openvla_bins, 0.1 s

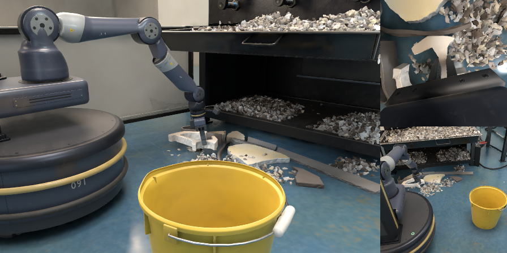R 63 67 1472, 20 93 31, 0 32 -95, 15. Camera 561, -1 -96 -29

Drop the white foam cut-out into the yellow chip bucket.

126 121 124 128 128 128 29
